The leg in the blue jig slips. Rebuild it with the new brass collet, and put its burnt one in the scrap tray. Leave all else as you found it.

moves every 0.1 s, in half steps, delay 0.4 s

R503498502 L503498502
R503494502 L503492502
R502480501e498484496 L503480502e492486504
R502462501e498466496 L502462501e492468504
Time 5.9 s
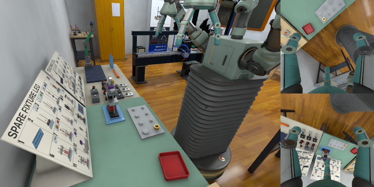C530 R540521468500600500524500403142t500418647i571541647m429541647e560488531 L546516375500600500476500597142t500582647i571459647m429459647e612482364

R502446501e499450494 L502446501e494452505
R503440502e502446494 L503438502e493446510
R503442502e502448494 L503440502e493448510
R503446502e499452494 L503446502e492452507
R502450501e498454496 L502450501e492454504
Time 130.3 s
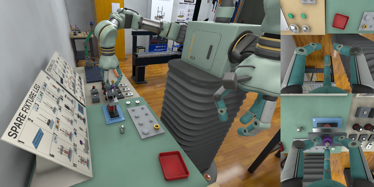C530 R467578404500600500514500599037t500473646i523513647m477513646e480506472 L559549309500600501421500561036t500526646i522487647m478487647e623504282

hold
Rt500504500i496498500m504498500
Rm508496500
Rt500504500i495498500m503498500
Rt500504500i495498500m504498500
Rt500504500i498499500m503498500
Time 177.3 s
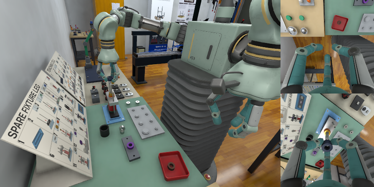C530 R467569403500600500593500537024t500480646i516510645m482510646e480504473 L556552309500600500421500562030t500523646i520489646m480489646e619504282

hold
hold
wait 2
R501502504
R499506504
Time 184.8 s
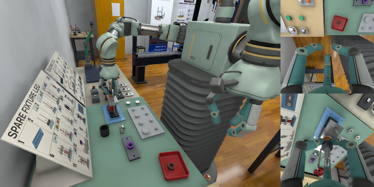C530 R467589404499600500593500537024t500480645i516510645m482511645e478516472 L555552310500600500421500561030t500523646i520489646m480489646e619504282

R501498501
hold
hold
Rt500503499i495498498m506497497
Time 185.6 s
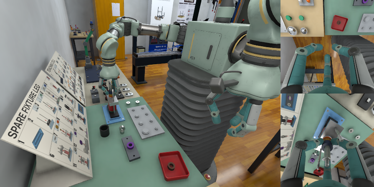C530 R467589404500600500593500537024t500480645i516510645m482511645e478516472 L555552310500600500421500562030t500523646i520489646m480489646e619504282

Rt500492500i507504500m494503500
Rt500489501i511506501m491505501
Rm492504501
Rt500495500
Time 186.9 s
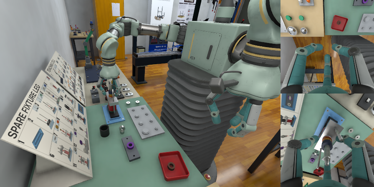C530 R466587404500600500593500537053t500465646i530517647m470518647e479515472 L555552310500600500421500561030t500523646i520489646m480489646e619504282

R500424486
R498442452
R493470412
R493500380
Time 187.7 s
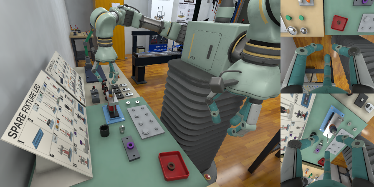C530 R465566390500600500593500537054t500465646i530517647m470518647e481502459 L555552310500600500421500561030t500523646i520489646m480489646e619504282

R497584448
R498586469
R499584484
R500578494
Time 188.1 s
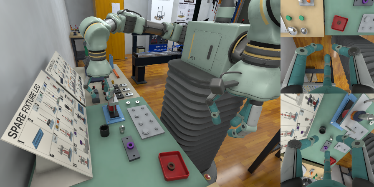C530 R464577370500600501593499537054t500465646i530517647m470518647e486511437 L555552310500600500421500561030t500523646i520489646m480489646e619504282

R503572500
R501562504
R501546504
R501524504
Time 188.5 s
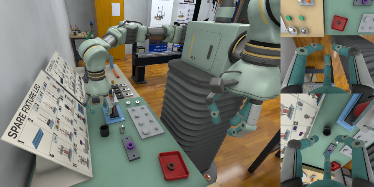C530 R463592365500600501593500537054t500465646i530517647m470518647e487521431 L555552310500600500421500562030t500523646i520489646m480489646e619504282

hold
hold
hold
hold
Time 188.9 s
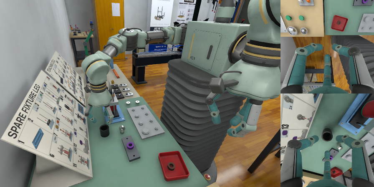C530 R463602365500600500593500537054t500465646i530517647m470518647e488527430 L555552310500600500421500561030t500523646i520489646m480489646e619504282

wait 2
R503514503
R506530503
R506546503
R504548501
R503542503
R503534503
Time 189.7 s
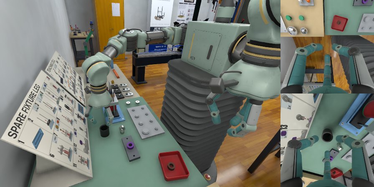C530 R463603365500600500593500537054t500465646i530517647m470518647e488529430 L555552310500600500421500561030t500523646i520489646m480489646e619504282

R501524504
R503520503
R501512504
hold
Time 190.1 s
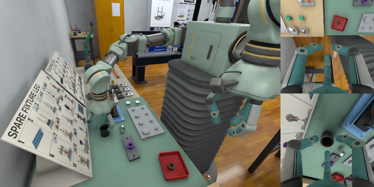C530 R464612365500600500593500537054t500465646i530517647m470518647e489535429 L555552310500600500421500561030t500523646i520489646m480489646e619504282

hold
hold
R503496503
hold
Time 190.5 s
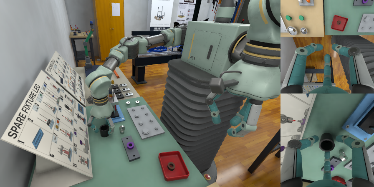C530 R464616365500600500593500537054t500465646i530517647m470518647e490537428 L555552310500600500421500562030t500523646i520489646m480489646e619504282

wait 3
R503496503
hold
hold
Rt500507500i493496500m508495500
Rt500511500i490494500m510494500
Rt500501500i498499499m502499499
Rt500503499i495497498m505497498
Rt500507497i490494495m510494495
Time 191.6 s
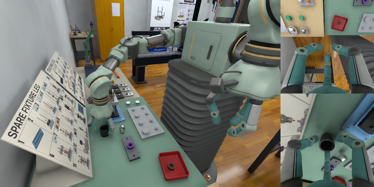C530 R464616365500600500593500537050t500467646i529517647m471517647e490537428 L555552310500600500421500561030t500523646i520489646m480489646e619504282

Rt500510497i487492495m513492495
R503484503t500509497m512493495
R503462503i489494496
R503434503
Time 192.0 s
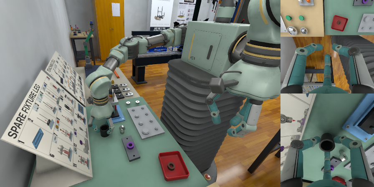C530 R464616365500600500593500537039t500472646i524514646m477514646e490537428 L555552310500600500421500561030t500523646i520489646m480489646e619504282

R501412504
R503396503i489493496
R503384503
R504378504
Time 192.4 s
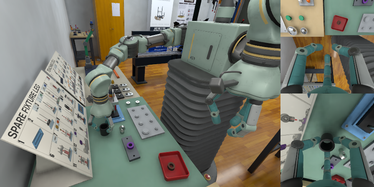C530 R464611365500600500593500537038t500472646i523513645m477513646e489533429 L555552310500600500421500561030t500523646i520489646m480489646e619504282

R501376507
R504378518
R504378535
R506390564
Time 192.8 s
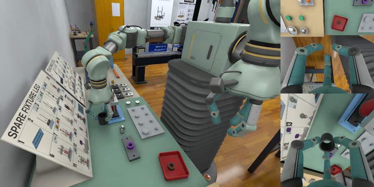C530 R464591365499600500593501537038t500472646i523513646m477513646e487520431 L555552310500600500421500562030t500523646i520489646m480489646e619504282

R508406592
R509428619
R511448636
R513474637e482490634
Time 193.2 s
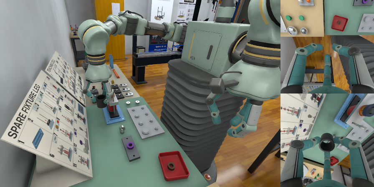C530 R464570370499600500593501537038t500472646i523513646m477513646e486506438 L555552310500600500421500561030t500523646i520489646m480489646e619504282

R513500626e488504620
R508530595e490524587
R505552554
R502564520
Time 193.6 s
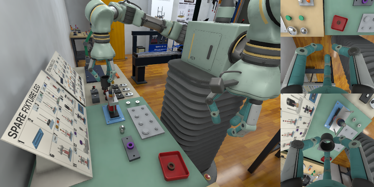C530 R466560392499600500593501537038t500472646i523513646m477513646e482498462 L555552310500600500421500562030t500523646i520489646m480489646e619504282

R503560503
R503544500
R501524501
R501506504
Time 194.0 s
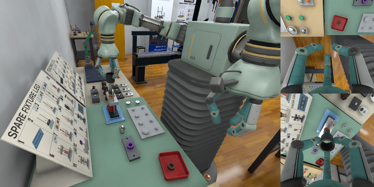C530 R467567404499600500593501537038t500472646i523513646m477513646e481503473 L555552310500600500421500561030t500523646i520489646m480489646e619504282

hold
hold
hold
hold
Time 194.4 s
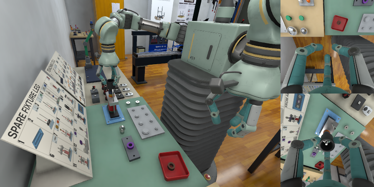C530 R467574404500600500593500537038t500472646i523513646m477513646e480507473 L555552310500600500421500561030t500523646i520489646m480489646e619504282

Rt500509497i490492496m512495496
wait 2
R501500501
R501504499i488493495m510494496
R501508499
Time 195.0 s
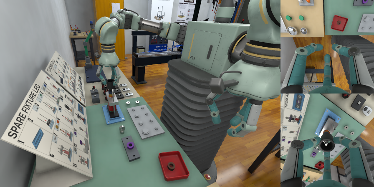C530 R467574404500600500593500537038t500472646i523513646m478513646e480506473 L555552310500600500421500561030t500523646i520489646m480489646e619504282

R501510501
R500510503
R501510504
R503510503
